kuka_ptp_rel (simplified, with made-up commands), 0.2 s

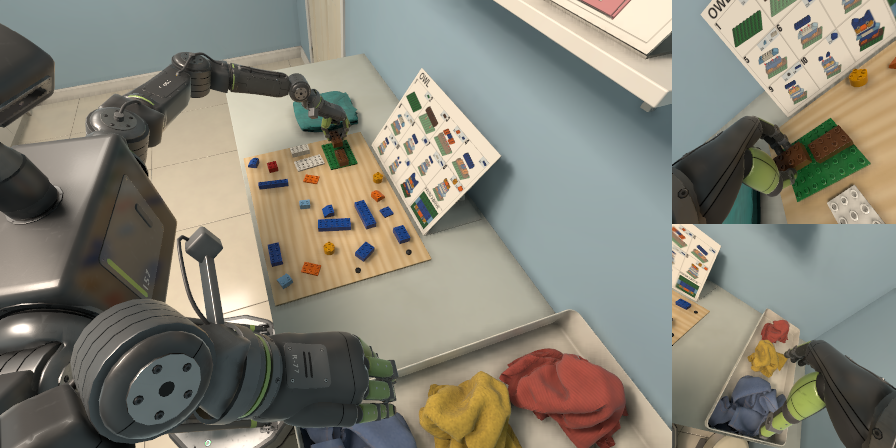R joints 3 124 27 128 -74 64 -128, 370 -261 414, 0 0 -100, 100 0 0, 96, tips 15 -12 123, 21 106 124, 4 106 125, -13 107 122, -28 104 102. L joints 61 75 -82 66 94 -31 -4, 506 580 64, 1 -1 -100, -99 -13 -1, 26, tips 15 -26 124, 24 -67 125, 6 -67 125, -10 -42 56, -22 -41 51. Torso joints 435. Base. Camera 377 -349 820, 7 59 -80, 99 -16 -3

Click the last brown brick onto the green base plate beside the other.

L: PTP_REL {A1 -0.85, A2 -0.64, A3 -0.12, A4 -0.47, A5 -0.02, A6 0.99, A7 0.14}
L: GRIP(10.6)
